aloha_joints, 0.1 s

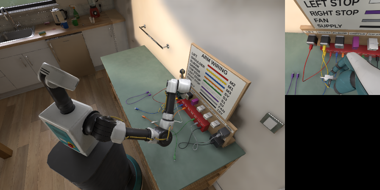R joints 38 43 102 57 -106 83, 529 -366 254, 12 72 -69, 58 -61 -54, 0, tips 14 36 124, 17 57 126, 7 45 63, -10 43 55, -23 42 51. Torso joints 350. Base. Camera -229 -552 1039, 60 35 -72, 44 -89 -6
[0.670, 0.753, 1.789, 0.997, -1.852, 1.443, 0.00, 0.014, 0.036, 0.124, 0.017, 0.057, 0.126, 0.007, 0.045, 0.063, -0.010, 0.043, 0.055, -0.023, 0.042, 0.051, 0.350, 0.000, 0.000, 0.000]

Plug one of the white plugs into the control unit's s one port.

[0.660, 0.633, 1.759, 0.700, -1.933, 1.568, 0.00, 0.023, 0.068, 0.109, 0.022, 0.025, 0.110, 0.007, 0.045, 0.063, -0.010, 0.043, 0.055, -0.022, 0.042, 0.050, 0.350, 0.000, 0.000, 0.000]
